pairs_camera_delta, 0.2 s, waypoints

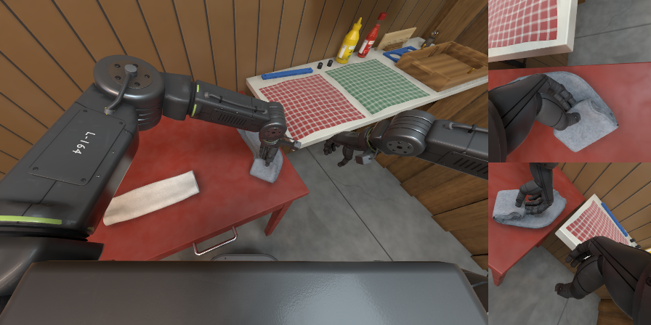R 274 -15 534, 4 60 80, -42 -71 56, 39, tips 12 14 104, 18 65 105, 3 66 106, -10 66 102, -24 68 92. L 85 -2 608, -18 81 55, -37 46 -80, 13, tips 13 -27 104, 18 -53 105, 3 -54 105, -11 -53 102, -23 -53 92. Base. Head 0 57. Camera 1347, 0 -54 -84

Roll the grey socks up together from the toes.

R: position x=+0 y=+0 z=+0 rotation rx=-0.1 ry=+0.0 rz=+0.3 grip=+1 thumb thumb_x=+0 thumb_y=+0 thumb_z=+0 index index_x=+0 index_y=+0 index_z=+0 middle middle_x=+0 middle_y=+0 middle_z=+0 ring ring_x=+0 ring_y=+0 ring_z=+0 little little_x=+0 little_y=+0 little_z=+0 | L: position x=+2 y=-4 z=+2 rotation rx=+0.4 ry=+0.1 rz=-0.4 grip=+13 thumb thumb_x=-1 thumb_y=+7 thumb_z=+1 index index_x=+0 index_y=-5 index_z=+0 middle middle_x=+0 middle_y=-5 middle_z=+0 ring ring_x=+0 ring_y=-4 ring_z=+0 little little_x=+0 little_y=-7 little_z=+0 | base forward=+0 left=+0 turn_left=+0.0 | head pan=+0.1 tilt=+0.0
